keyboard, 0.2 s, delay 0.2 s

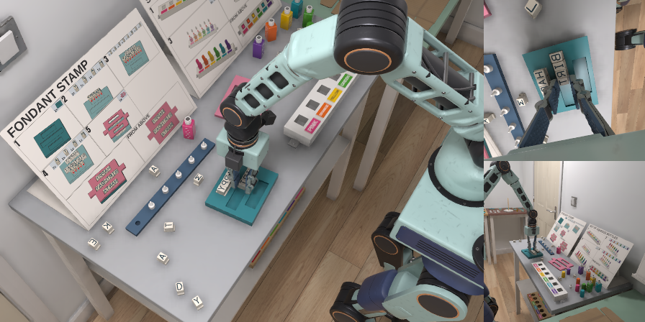R 2 1113 661, 0 100 0, 90 0 -44, 23. Base. Camera 1156, 0 84 54, 100 0 0

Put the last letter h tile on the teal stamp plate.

> d1 r9 z10
